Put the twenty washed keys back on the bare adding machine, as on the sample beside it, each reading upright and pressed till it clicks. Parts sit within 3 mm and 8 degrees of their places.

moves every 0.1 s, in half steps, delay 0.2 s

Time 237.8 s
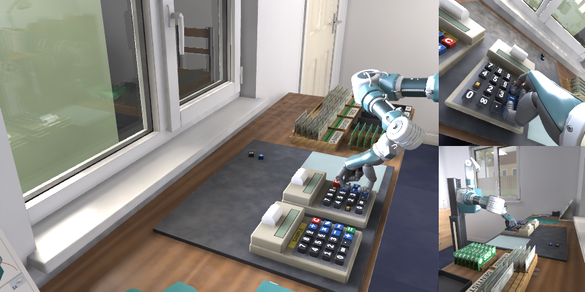C525 R594653494496600493415500552011t518528607i519563609m507545563r489542556l478542551e623597566

Rm500500506l501498505
Rm500500505r500500502l500500503
R502496498i500499500l500500503
R502490498m500500502r500500502
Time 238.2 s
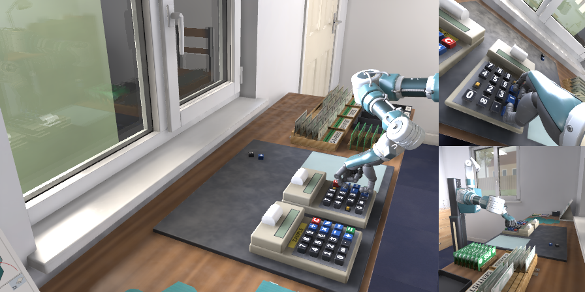C525 R594653494496600493415500552018t517524607i517570607m507544571r490541562l478539557e623597566

R498482502500502500500r500500502
R489474513500506500500r500500502l501500501e507478513
R473472534502514500500r500500502e514472519
R456474556502526500500e522474528
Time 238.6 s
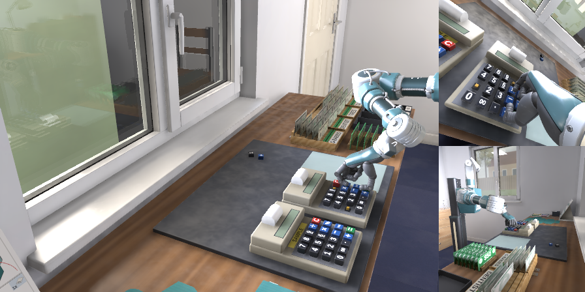C525 R594651495496600493415500553017t517524607i517569607m506544574r490540564l478539559e623596566

R442482575502534498500
R433488587502538498500
R429494592502540498500
R429498594504542500500
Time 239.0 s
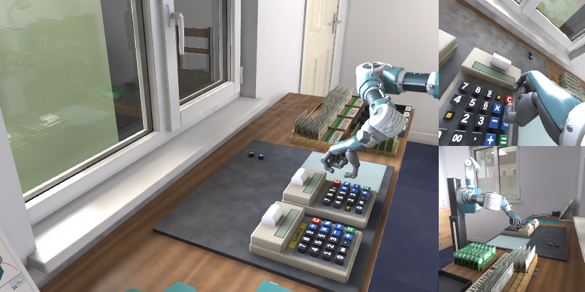C525 R584647507496600495426501568017t517525607i517569607m506544574r490540566l479539559e626591571

R429502594504542500500e506492506
R429506594504540498500
R427506592502540498500
R429510590502540498500
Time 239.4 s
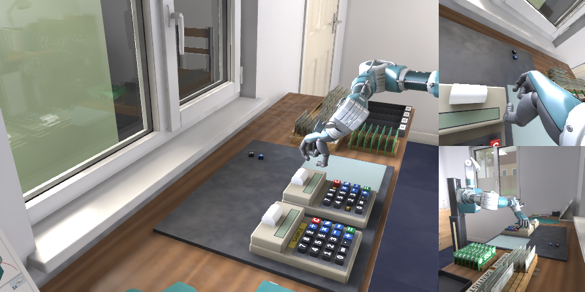C525 R569647527496600498449500586017t517525607i517569607m506544574r490540566l479539559e630590574

R429514592502542500500
R429516592502542500500e472502474
R429518592502540500500e463504465
R429520590502540500500
